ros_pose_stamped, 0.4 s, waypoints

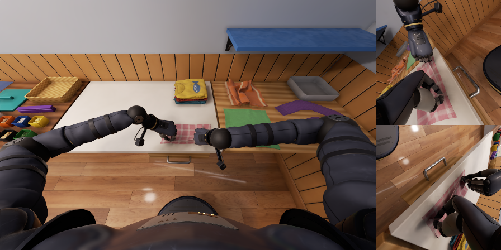R 455 -97 823, 59 -39 -70, 11 91 -41, 0, tips 14 41 123, 17 53 124, 6 45 63, -10 43 56, -22 42 51. L 446 89 821, 10 1 -100, -3 100 0, 0, tips 15 -40 123, 17 -53 125, 6 -45 63, -10 -43 56, -22 -42 51. Base. Head 0 53. Camera 124 0 1377, 60 0 -80, 0 -100 0
right_pose: {position: {x: 0.4549, y: -0.0966, z: 0.8229}, orientation: {x: -0.013, y: 0.923, z: -0.216, w: 0.319}}
right_gripper: {position: 0.0000}
right_thumb: {thumb_x: 0.0144, thumb_y: 0.0411, thumb_z: 0.1228}
right_index: {index_x: 0.0167, index_y: 0.0530, index_z: 0.1238}
right_middle: {middle_x: 0.0064, middle_y: 0.0451, middle_z: 0.0626}
right_ring: {ring_x: -0.0102, ring_y: 0.0434, ring_z: 0.0557}
right_little: {little_x: -0.0221, little_y: 0.0421, little_z: 0.0506}
left_pose: {position: {x: 0.4462, y: 0.0891, z: 0.8214}, orientation: {x: -0.013, y: 0.999, z: 0.003, w: 0.050}}
left_gripper: {position: 0.0000}
left_thumb: {thumb_x: 0.0146, thumb_y: -0.0401, thumb_z: 0.1232}
left_index: {index_x: 0.0165, index_y: -0.0530, index_z: 0.1246}
left_middle: {middle_x: 0.0064, middle_y: -0.0449, middle_z: 0.0629}
left_ring: {ring_x: -0.0100, ring_y: -0.0428, ring_z: 0.0561}
left_little: {little_x: -0.0219, little_y: -0.0415, little_z: 0.0510}
base: {forward: 0.0000, left: 0.0000, turn_left: 0.000}
head: {pan: -0.002, tilt: 0.931}

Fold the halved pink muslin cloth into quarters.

right_pose: {position: {x: 0.4519, y: -0.0966, z: 0.8214}, orientation: {x: -0.017, y: 0.924, z: -0.216, w: 0.316}}
right_thumb: {thumb_x: 0.0164, thumb_y: 0.0503, thumb_z: 0.1188}
right_index: {index_x: 0.0184, index_y: 0.0444, index_z: 0.1208}
right_middle: {middle_x: 0.0063, middle_y: 0.0451, middle_z: 0.0624}
right_ring: {ring_x: -0.0103, ring_y: 0.0431, ring_z: 0.0557}
right_little: {little_x: -0.0214, little_y: 0.0414, little_z: 0.0511}
left_pose: {position: {x: 0.4439, y: 0.0897, z: 0.8197}, orientation: {x: -0.013, y: 0.999, z: 0.003, w: 0.050}}
left_gripper: {position: 0.0002}
left_thumb: {thumb_x: 0.0162, thumb_y: -0.0502, thumb_z: 0.1198}
left_index: {index_x: 0.0187, index_y: -0.0411, index_z: 0.1197}
left_middle: {middle_x: 0.0063, middle_y: -0.0435, middle_z: 0.0643}
left_ring: {ring_x: -0.0101, ring_y: -0.0430, ring_z: 0.0559}
left_little: {little_x: -0.0215, little_y: -0.0415, little_z: 0.0509}
